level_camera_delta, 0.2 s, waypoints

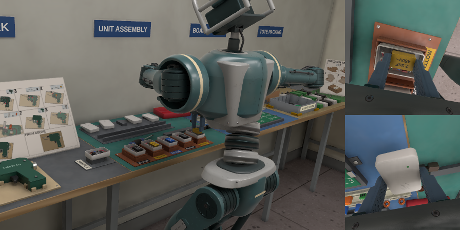R 322 526 1726, -27 92 28, -72 0 -69, 54. L 168 553 1575, 5 100 5, 69 0 -72, 37. Base. Camera 618, 3 30 95, 100 -9 0

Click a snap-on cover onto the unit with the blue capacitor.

R500500500500500500492 L501509501500500500494
